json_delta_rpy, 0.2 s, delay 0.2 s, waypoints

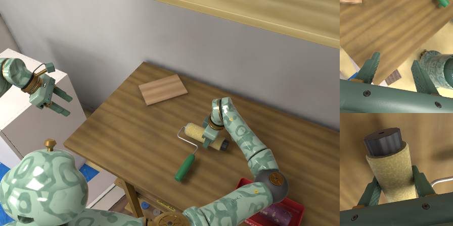R 556 -417 823, 13 16 -98, -80 60 -1, 52. L 613 81 1035, -1 -55 -83, -100 -3 3, 59. Base. Camera -103 -260 1778, 65 -1 -76, -8 -99 -6

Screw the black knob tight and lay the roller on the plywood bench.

{"right": {"position": {"x": 0.0, "y": 0.0, "z": -26.0}, "rotation": {"roll": 0.2, "pitch": 0.2, "yaw": 0.2}, "grip": 0.39}, "left": {"position": {"x": -0.1, "y": -0.5, "z": -0.5}, "rotation": {"roll": -0.1, "pitch": 0.0, "yaw": 0.2}}, "base": {"forward": -0.1, "left": -0.3, "turn_left": 0.0}}
